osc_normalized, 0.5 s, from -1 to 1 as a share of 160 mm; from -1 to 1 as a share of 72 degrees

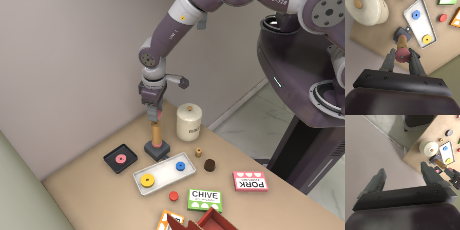R 333 -245 406, 0 0 -100, 0 100 0, 94. L 499 28 218, 0 0 -100, 36 93 0, 39. Base. Camera 488 588 783, -5 -69 -72, -100 6 1

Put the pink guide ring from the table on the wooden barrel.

[-0.001, -0.002, 0.000, 0.000, 0.000, 0.000, -1.00, -0.004, 0.002, -0.158, 0.000, 0.000, 0.000, 0.29, 0.000, 0.000, 0.000]
